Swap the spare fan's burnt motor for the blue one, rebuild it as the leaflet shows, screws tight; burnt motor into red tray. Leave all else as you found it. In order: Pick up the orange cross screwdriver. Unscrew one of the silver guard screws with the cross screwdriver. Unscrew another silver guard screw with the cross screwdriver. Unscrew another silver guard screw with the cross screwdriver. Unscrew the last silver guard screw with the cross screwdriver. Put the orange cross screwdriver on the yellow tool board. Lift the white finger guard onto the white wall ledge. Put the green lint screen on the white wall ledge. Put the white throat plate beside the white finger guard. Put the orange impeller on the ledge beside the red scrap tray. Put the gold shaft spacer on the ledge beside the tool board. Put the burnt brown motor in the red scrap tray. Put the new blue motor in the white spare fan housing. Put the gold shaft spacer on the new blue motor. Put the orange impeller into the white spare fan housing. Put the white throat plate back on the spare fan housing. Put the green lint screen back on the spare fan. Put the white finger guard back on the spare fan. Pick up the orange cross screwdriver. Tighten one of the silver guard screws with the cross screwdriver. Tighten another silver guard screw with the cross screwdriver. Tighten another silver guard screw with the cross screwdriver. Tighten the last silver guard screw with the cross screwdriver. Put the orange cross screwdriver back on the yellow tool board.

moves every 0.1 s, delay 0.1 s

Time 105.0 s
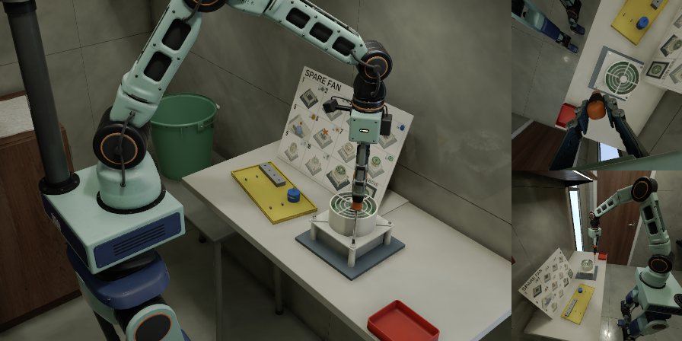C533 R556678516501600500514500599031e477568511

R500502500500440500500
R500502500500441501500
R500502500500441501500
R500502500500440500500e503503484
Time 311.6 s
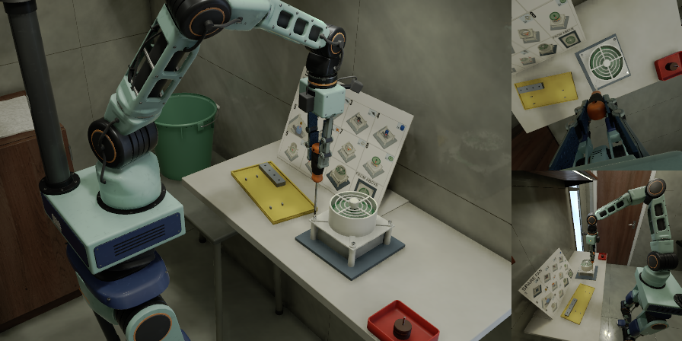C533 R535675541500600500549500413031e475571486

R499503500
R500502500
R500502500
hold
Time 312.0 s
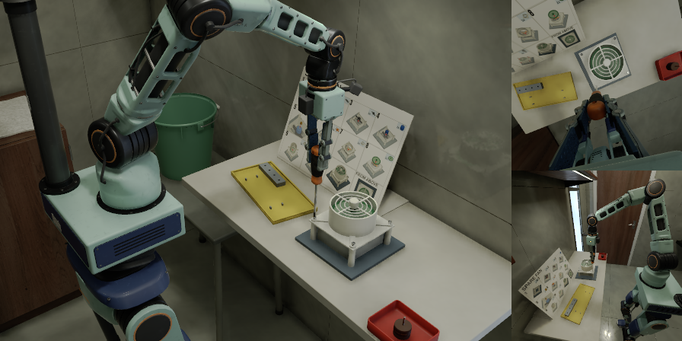C533 R534677541500600500549500413031e475571486

hold
hold
R500501500500523500500
R500502500500547500500
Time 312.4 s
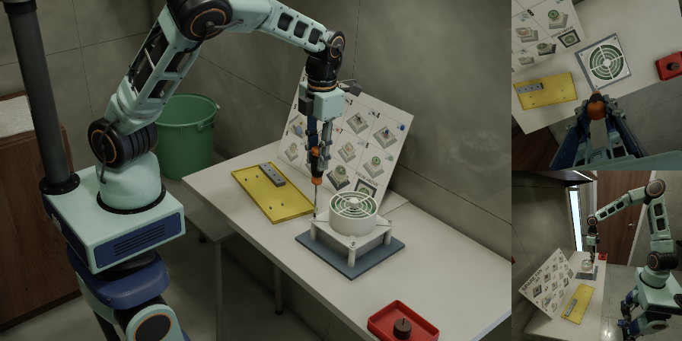C533 R534677541500600501546500411031e475571486

R500502501500556500500
R500502501500556500500
R500502501500557500500
R500502502499557500500
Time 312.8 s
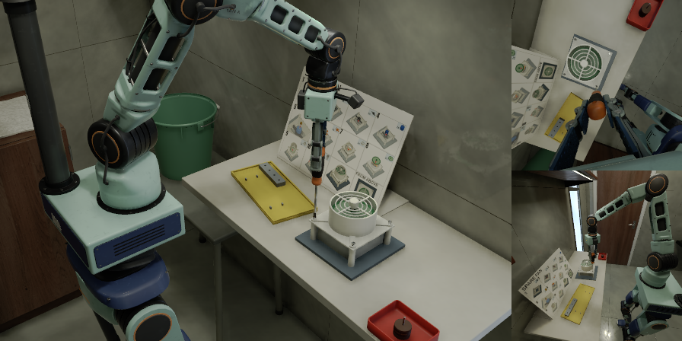C533 R534677541500600501464501407031e472567494

R500502502499556500500
R501502501500556500500
R501502500500556500500
R501502500500557500500e498498509
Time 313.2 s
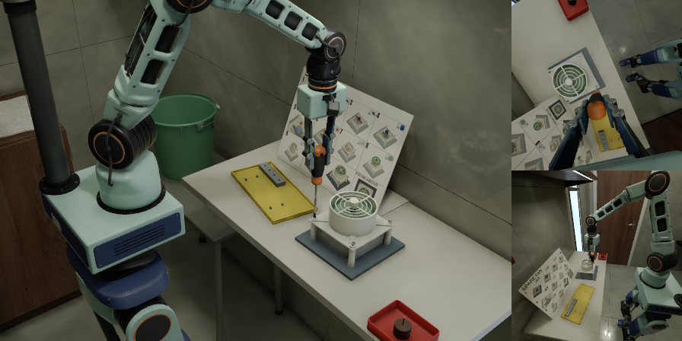C533 R535677542499600501406500465031e469564501

R500502500500557500500
R500502500500556500500
R501502500500557500500
R501502500500556500500
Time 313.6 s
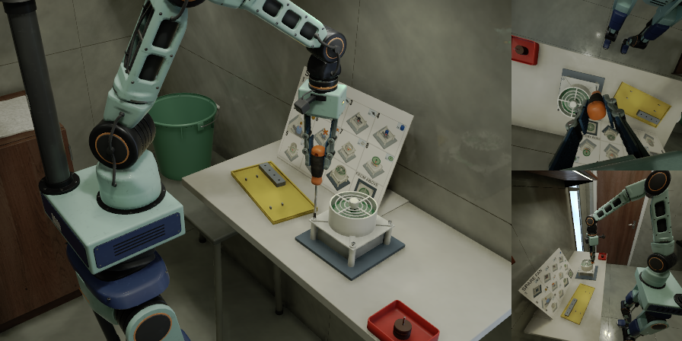C533 R535678542500600501412499548031e467563506

R501502499500557500500
R500502499500556500500
R500502499500556500500
R500502500500556500500
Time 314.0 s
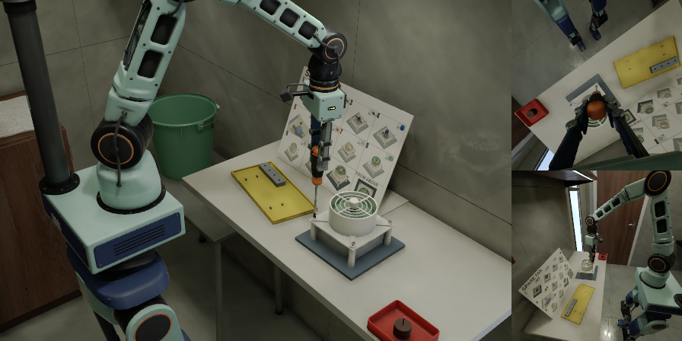C533 R535678541500600501479499598031e466563510

R500502500500557500500
R500502499501556500500e498500504
R499502499501557500500
R499501500501552500500
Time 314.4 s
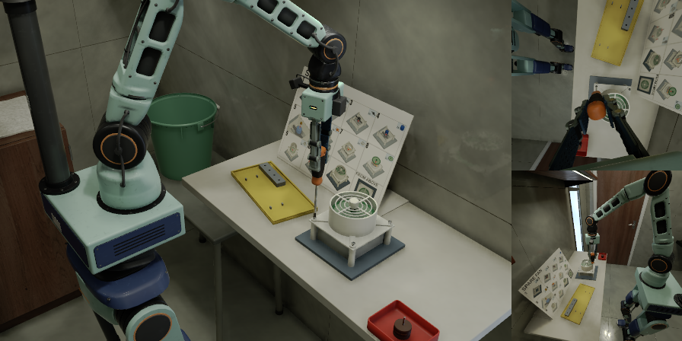C533 R535678541500600501560499580031e465562513

R500498501500529500500
R500494501500502500500
R500494500500474500500
R500497500500454500500
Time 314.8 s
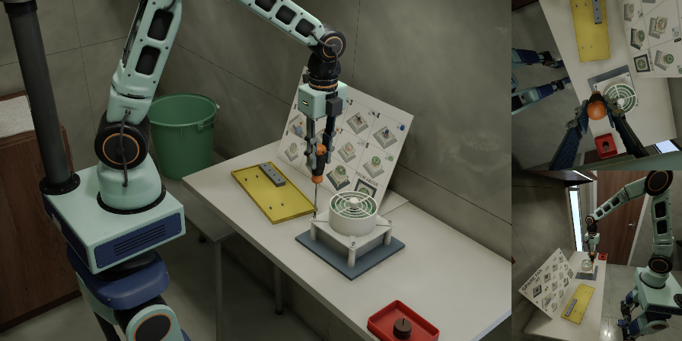C533 R535676541500600501580499560031e463562515

R501500501500446500500
R501500500500445500500
R500500500500445500500e505501491
R500500501500445500500
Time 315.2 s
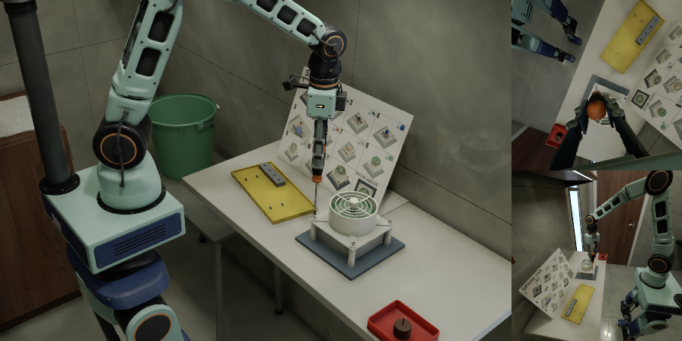C533 R535676541500600501511499599031e464562512

R500500501500445500500
R499500501499444500500
R499500501499444500500
R499500500500444500500e504502490
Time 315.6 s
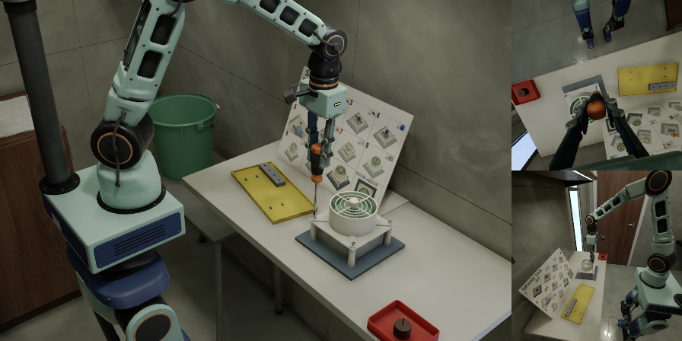C533 R535676542499600501433499574031e466562509

R500500500500445500500
R499500499500445500500
R499500500500445500500
R499499500500445500500
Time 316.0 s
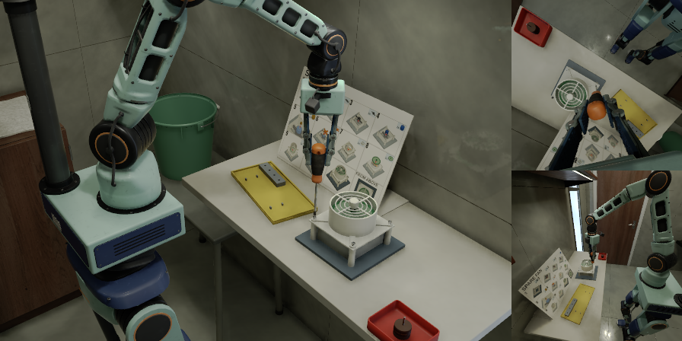C533 R535676542499600501400499499031e467563505

R499499499500445500500e504504487
R499500499500445500500
R500501499500444500500
R500500500500445500500
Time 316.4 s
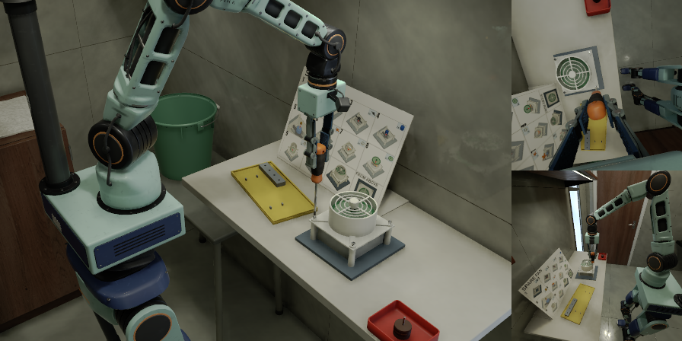C533 R534676541500600501434500425031e468564500

R500500499500445500500
R500500499500444500500e508507481
R500500499500444500500
R500500499500449500500e510511477
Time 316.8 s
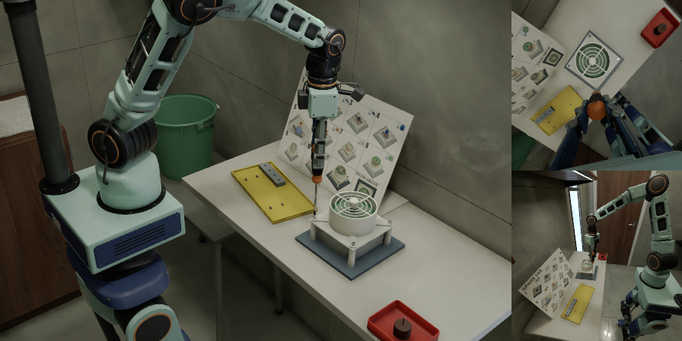C533 R534676541500600501513501401031e471567493

R500500500500468500500
hold
R500500501500499500500
hold
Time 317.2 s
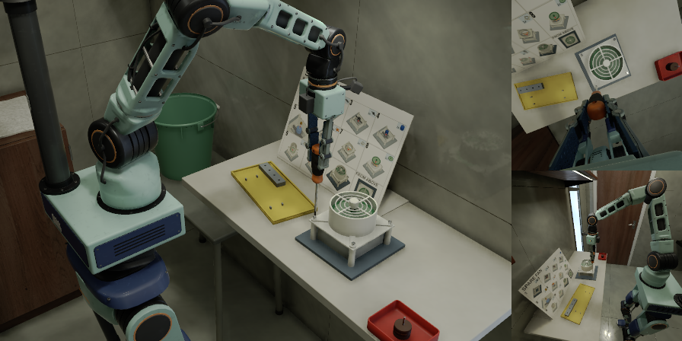C533 R535676541500600501549501413031e474570487

hold
R499503500
R499507500500504500500
R500505500500524500500
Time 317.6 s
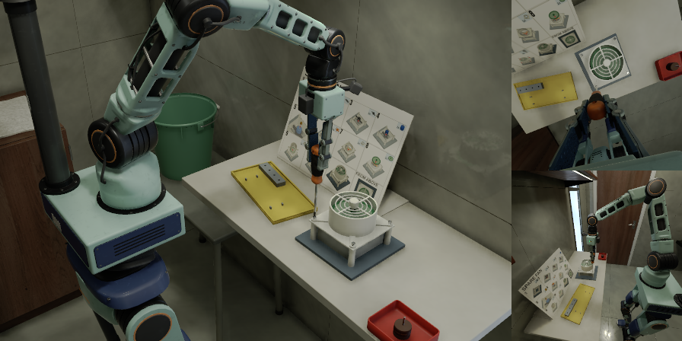C533 R534677541500600501549500413031e474570487

R500502500500547500500
R500502501500557500500
R500502501500559500500
R500502501500559500500
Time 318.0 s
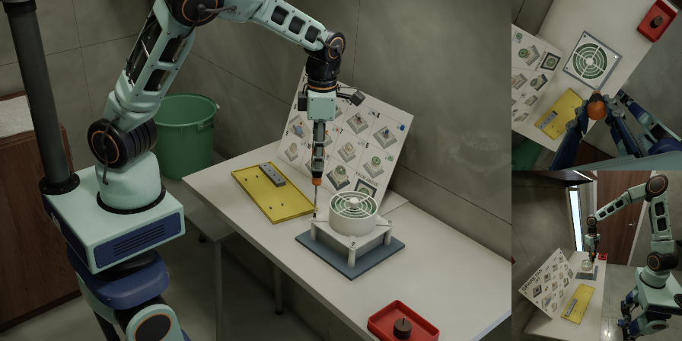C533 R534677541500600501482501402031e472567493

R500502501500559500500
R500502501500560500500e497497513
R501502501500560500500
R501502500500560501500
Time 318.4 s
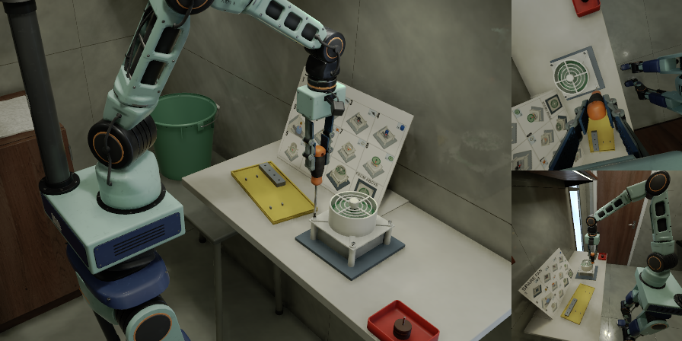C533 R534678541500600501412500452031e469565500

R501502501500559501500
R500502501500558500500
R500502500500559500500
R500502500500560500500
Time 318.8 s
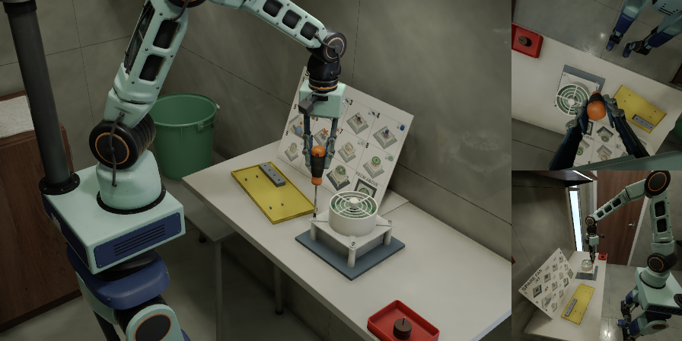C533 R535678542500600501408499539031e468563506

R501502500500560501500
R501502499501559501500
R500502499501560500500
R499502500500560500500
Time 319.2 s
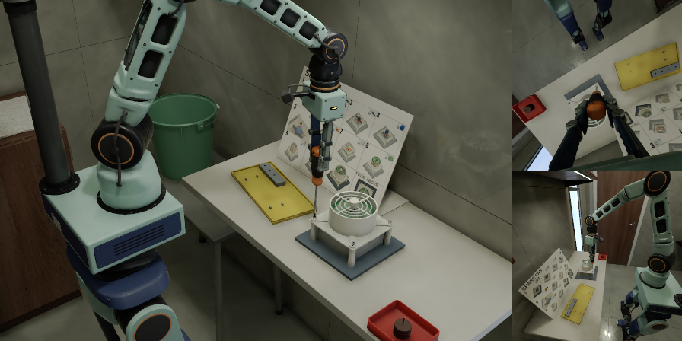C533 R535678541499600501473499596031e466563510

R499502500500559500500e498499505
R500502499501559500500
R500502499501560500500
R500502500500559500500
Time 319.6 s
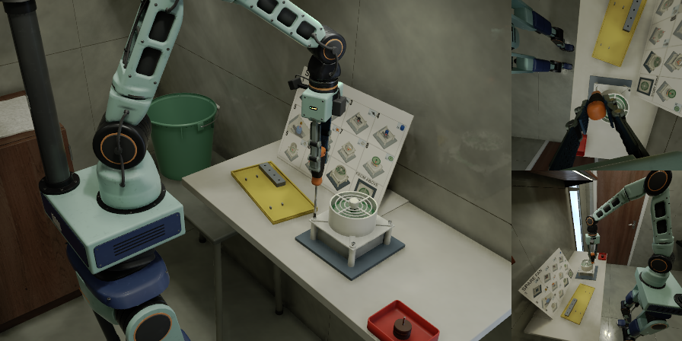C533 R535678541500600501559499581031e465562513

R499502501500559500500
R499502500501559500500
R499502500501560500500
R499502500500559500500
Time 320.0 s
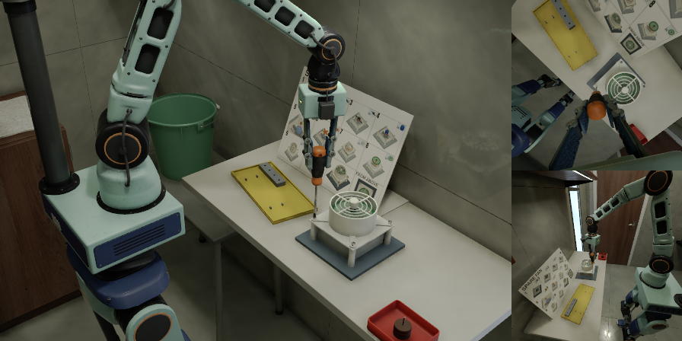C533 R535678541500600501600500505031e463562517

R499502501500559500500
R499502500500559500500
R499501500500555500500e499500503
R500498500500532500500
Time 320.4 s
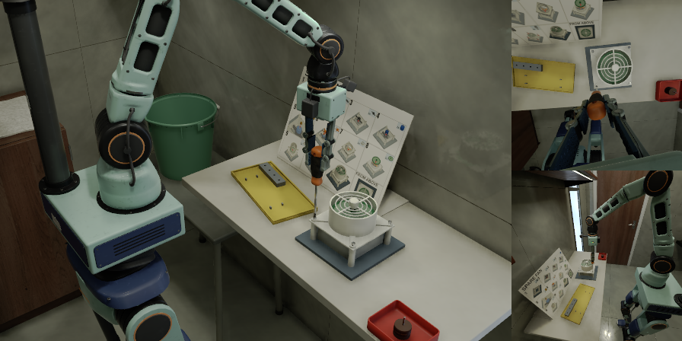C533 R534678541500600500567500426031e462562520

R500494500500502500500
R501494500500473500500
R501498500500452500500
R501500499500444500500
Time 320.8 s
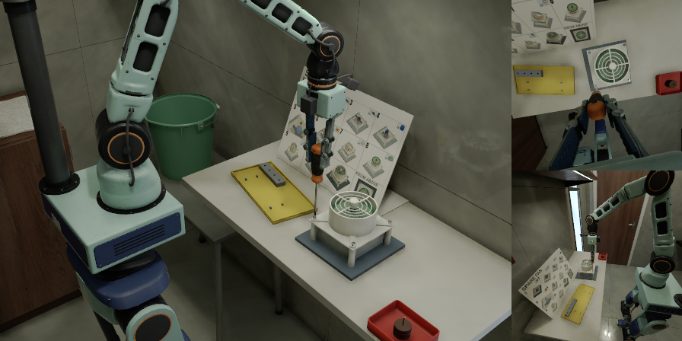C533 R535676541500600500575500434031e461561519

R501500499500443500500
R500500500500441500500
R500500501500441500500
R501500501500442500500
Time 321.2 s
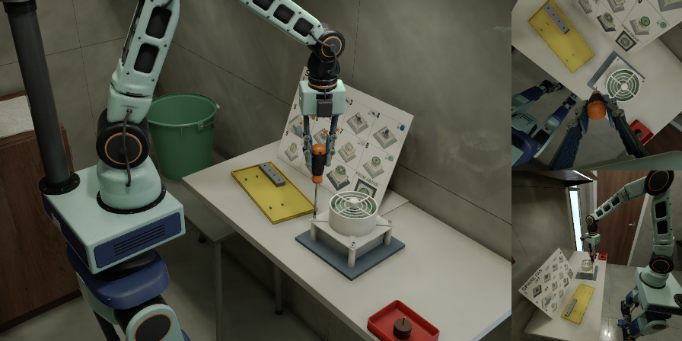C533 R535676541500600501599500516031e462561517

R501499500500443500500
R501499500500442500500e504501491
R500500501500442500500
R500500501500443500500
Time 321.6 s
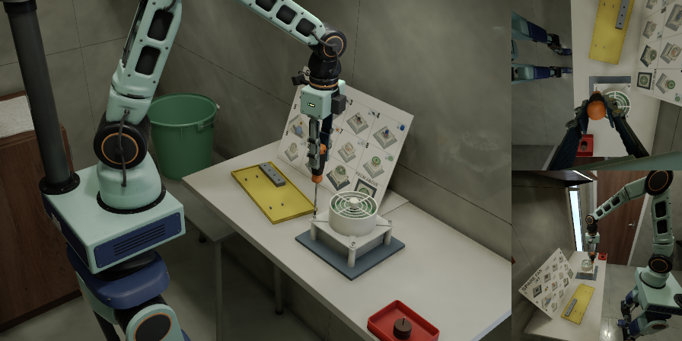C533 R535676541500600501550499587031e464562514

R500500501500442500500
R500500501500441500500
R500500501500442500500
R500500501500443500500e503502490
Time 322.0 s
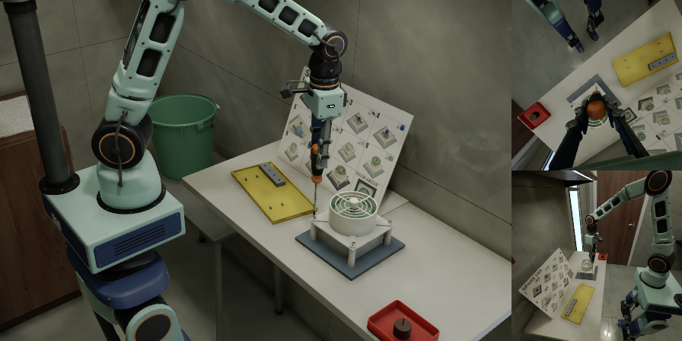C533 R535676541499600501464498593031e465562511

R499500500499442499500
R499500500500442500500
R499499501500443500500
R499500500500442500500
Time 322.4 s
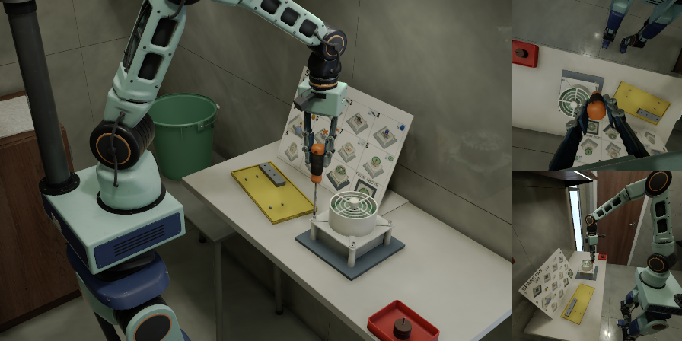C533 R535676542499600501405499532031e466563507

R498500499500442500500e504502487
R499500499500442500500
R500500499500441500500
R499500500500441500500
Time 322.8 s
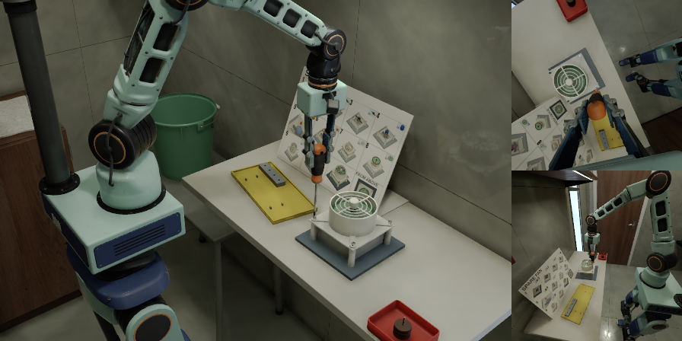C533 R534676541499600501415500447031e468564503

R499500500500442500500
R500500499500442500500
R500500499500442500500e508507481
R500500499500442500500
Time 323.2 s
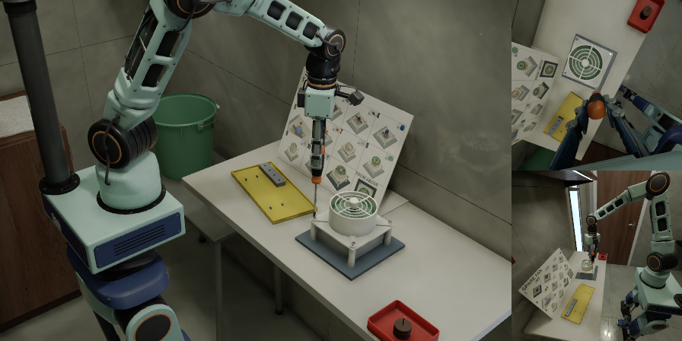C533 R534676541500600500489500401031e470565497

R500500499500446500500e510510477
R500500500500467500500
hold
R500500500500498500500
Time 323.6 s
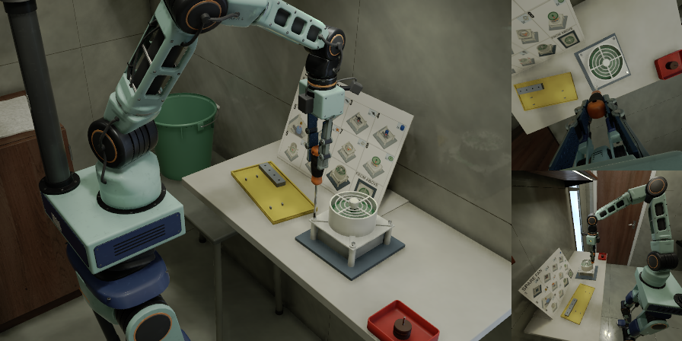C533 R534676541500600501549500413031e473569489

hold
hold
R500504500e504504496
R500507501500504500500e507507493
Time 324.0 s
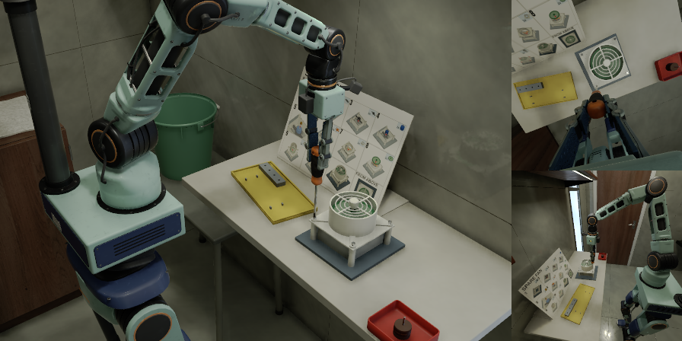C533 R534676541500600500550500413031e473569488

R500506500500525500500e502501501
R500506500501548500500e496494512
R500506500500558500500e492490522
R499506501500559501500e491490525
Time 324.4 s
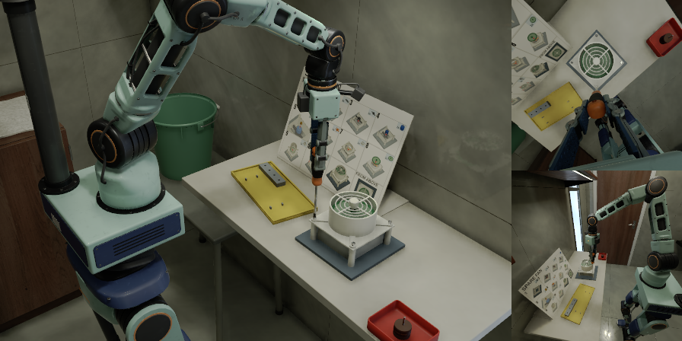C533 R535677541500600501505501400031e473569489

R499506501500560501500e493493522
R500506501500560501500e495495518
R500505501500559501500e497497515
R500505501500560501500e498497514
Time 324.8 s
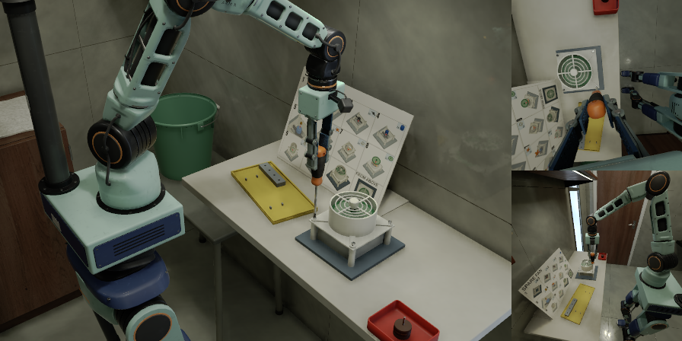C533 R535677541500600501425500433031e470565499

R500505501500561500500e498498513
R500505500500559500500
R500505500500560501500
R500505500501560501500
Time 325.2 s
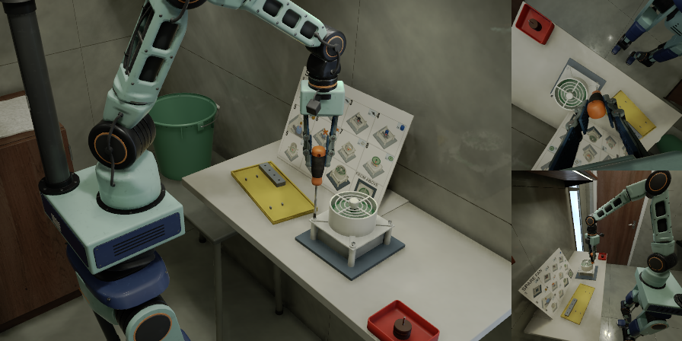C533 R535677542500600501401500517031e468564504

R500505500501560501500
R500505500500560501500
R500505500500559501500
R500505500501560500500
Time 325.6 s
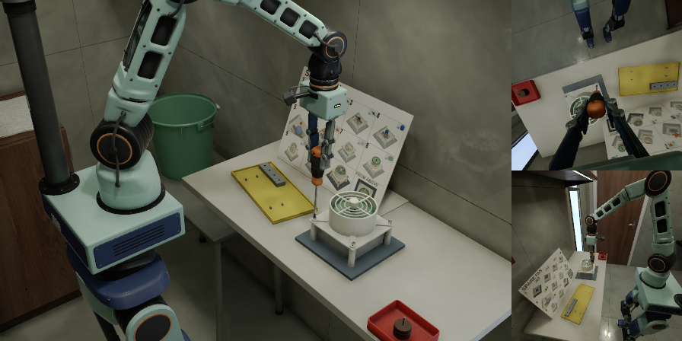C533 R535677541500600500452499588031e466563509

R499505500501560500500
R500505500501560500500
R500505500501560500500
R500505500501560500500e500500504
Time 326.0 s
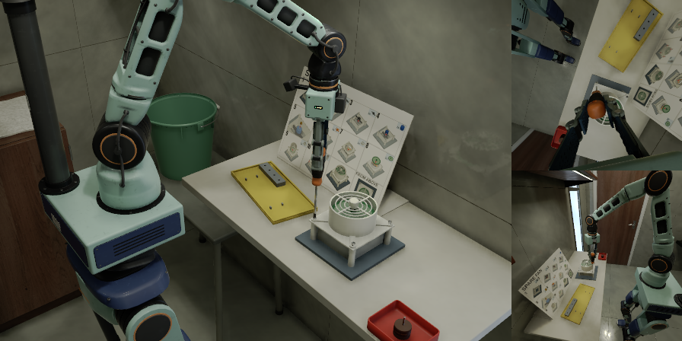C533 R535677541500600500539500592031e465562513

R499505500501559500500
R499505500501559500500
R499505500501560500500
R499505501501560500500
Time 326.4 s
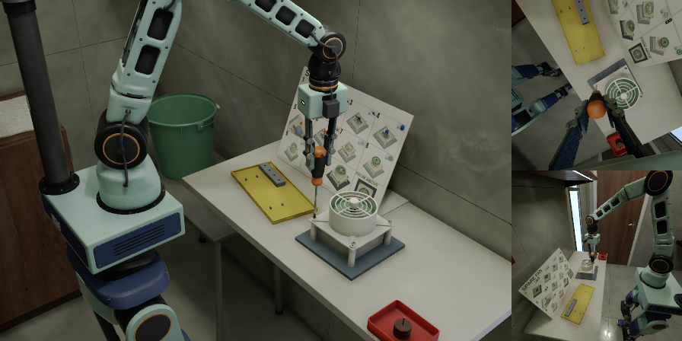C533 R535677541500600501596500528031e464562516

R499505501500560500500
R499505501500560500500
R499505500500560500500
R499505500500555500500
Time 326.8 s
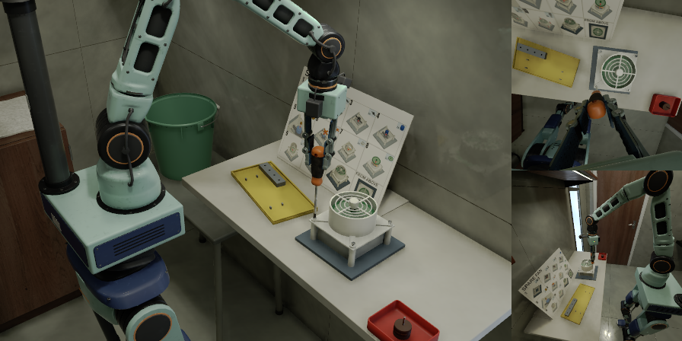C533 R535677541500600500581500442031e463562519

R499501500500531500500
R500498500500503500500
R500497500500474500500
R501497500500452500500
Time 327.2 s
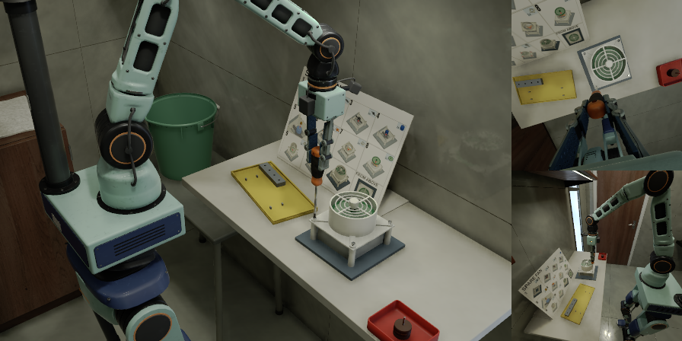C533 R535677541500600500561500421031e461562520

R501499500500444500500e503500491
R501500500500442500500
R501500499500443500500
R500500500500443500500
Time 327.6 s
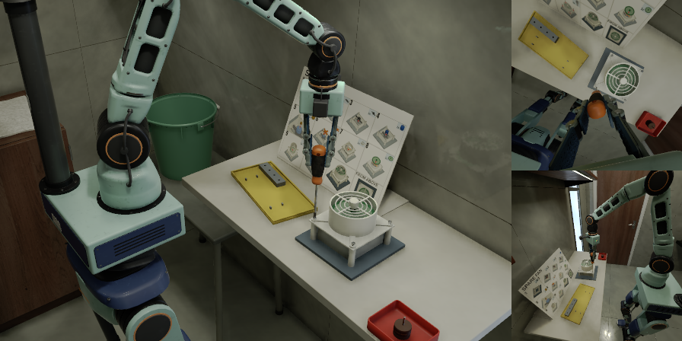C533 R535676541500600501600500494031e462562517

R500500501500443500500
R501500500500441500500
R501500500500441500500
R500500501500442500500
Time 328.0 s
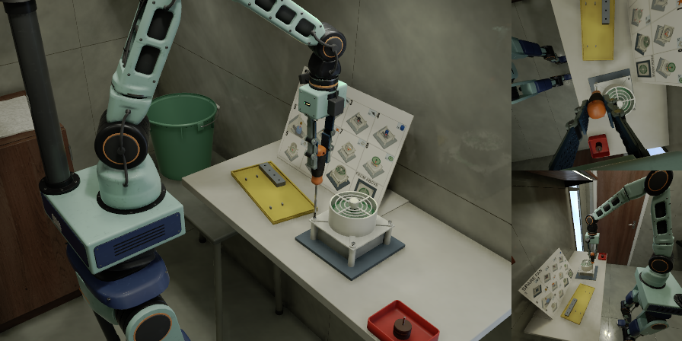C533 R535677541500600501568500573031e463562515

R500500501500442500500e504501491
R500500501500441500500
R500500501500442500500
R500500501500442500500
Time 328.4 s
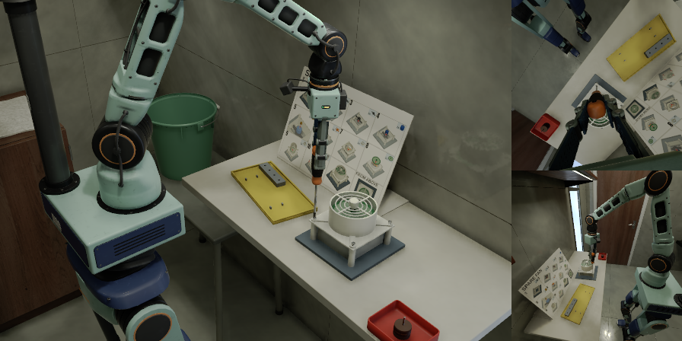C533 R535677541499600501486499599031e465562512

R500500501500443500500
R500500500500442500500
R499499500500442500500e503502489
R499500500500442500500
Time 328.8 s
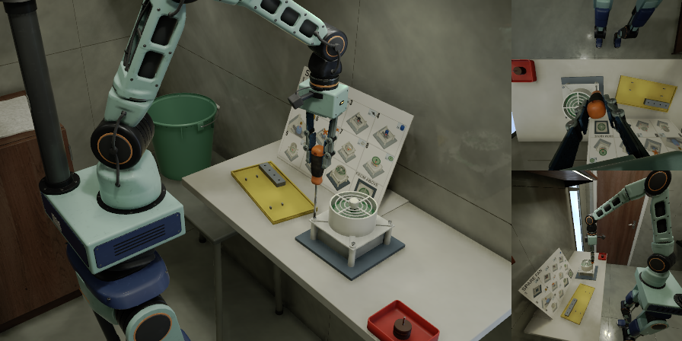C533 R535676542499600501414499552031e466563509

R499500500500442500500
R499500500500441500500
R499500499500442500500
R499500499500442500500e504503487
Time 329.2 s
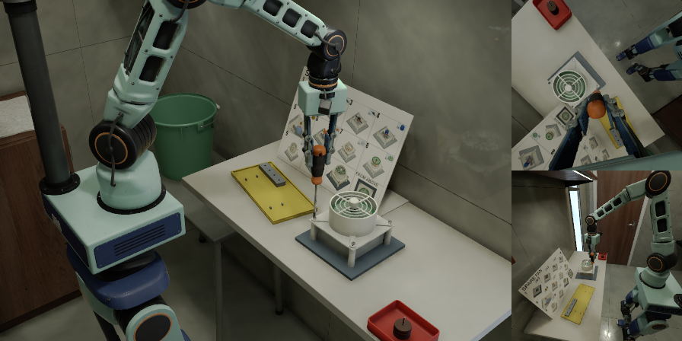C533 R535676542499600500406500466031e467564504

R499500500500442500500
R499500499500441500500
R500500499500441500500e507506481
R500500499500443500500
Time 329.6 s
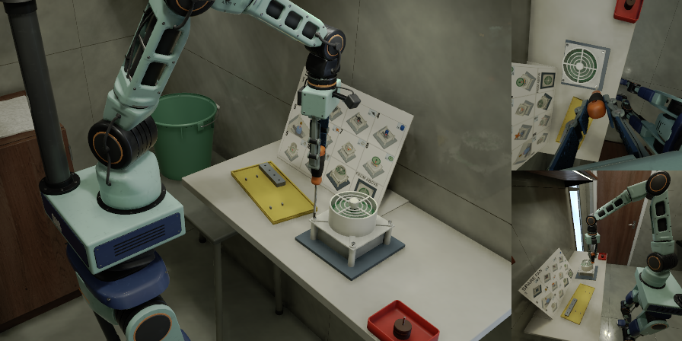C533 R534676541500600500468500405031e469565499

R500500499500443500500e509509478
R500500500500446500500e512512475
R501500499500466500500
hold
